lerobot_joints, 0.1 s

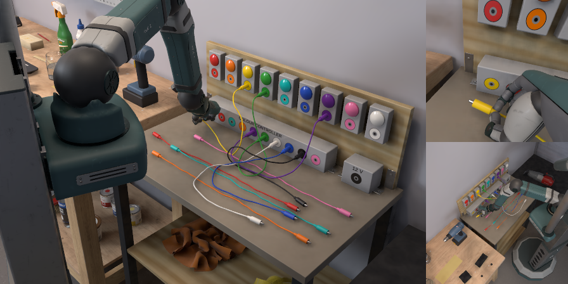R joints -45 71 91 -29 45, 487 480 887, -10 51 -86, 98 19 0, 0, tips 17 36 106, 19 53 108, 7 44 63. Torso joints 824. Base. Camera -62 -852 1656, 35 79 -51, 91 -41 -1
{"j1.pos": -45.3, "j2.pos": 71.1, "j3.pos": 90.6, "j4.pos": -28.5, "j5.pos": 45.0, "grip.pos": 0, "thumb_x.pos": 17.5, "thumb_y.pos": 36.3, "thumb_z.pos": 105.7, "index_x.pos": 19.0, "index_y.pos": 52.8, "index_z.pos": 107.7, "middle_x.pos": 6.7, "middle_y.pos": 43.9, "middle_z.pos": 63.2, "t1.pos": 824.4, "forward.pos": 0.0, "left.pos": 0.0, "turn_left.pos": 0.0}

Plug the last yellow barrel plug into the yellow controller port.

{"j1.pos": -45.3, "j2.pos": 70.4, "j3.pos": 91.3, "j4.pos": -28.6, "j5.pos": 45.0, "grip.pos": 0, "thumb_x.pos": 18.3, "thumb_y.pos": 40.7, "thumb_z.pos": 103.9, "index_x.pos": 19.6, "index_y.pos": 49.0, "index_z.pos": 105.8, "middle_x.pos": 6.7, "middle_y.pos": 44.9, "middle_z.pos": 62.4, "t1.pos": 824.6, "forward.pos": 0.0, "left.pos": 0.0, "turn_left.pos": 0.0}
